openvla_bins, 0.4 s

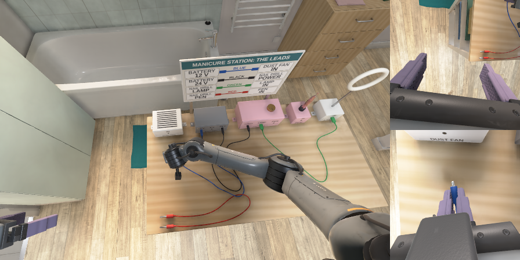R -97 104 849, -13 3 99, 94 -31 14, 11. L -410 230 457, 21 17 96, 98 -4 -20, 94. Base. Head -19 66. Camera 1727, 0 -41 -91

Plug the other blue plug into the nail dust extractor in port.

104 98 155 128 146 167 0 128 128 128 128 128 128 255 128 128 128 128 128
